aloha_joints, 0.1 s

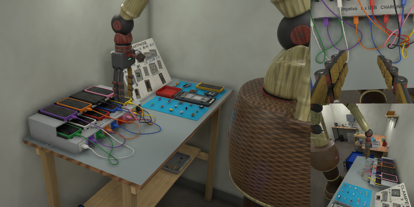R joints -7 26 30 87 0 36 8, 623 73 203, 1 0 -100, -1 -100 0, 59. Torso joints 418. Base. Camera -38 994 662, 45 -80 -40, -87 -50 1
[-0.123, 0.455, 0.527, 1.514, -0.008, 0.633, 0.136, 0.45, 0.418, 0.000, 0.000, 0.000]

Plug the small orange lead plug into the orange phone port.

[-0.126, 0.359, 0.562, 1.624, -0.001, 0.597, 0.132, 0.72, 0.418, 0.000, 0.000, 0.000]
